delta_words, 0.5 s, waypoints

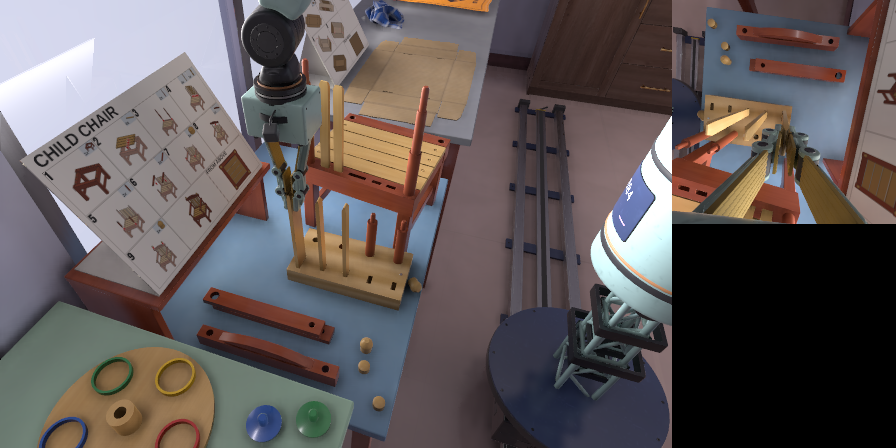R -88 577 675, 2 100 -1, -95 2 32, 8. Base. Camera 819, 0 70 72, 100 0 0

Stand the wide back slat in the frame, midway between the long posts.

R right 30 up 142 away 32 ccw 33 tipleft 1 close 8
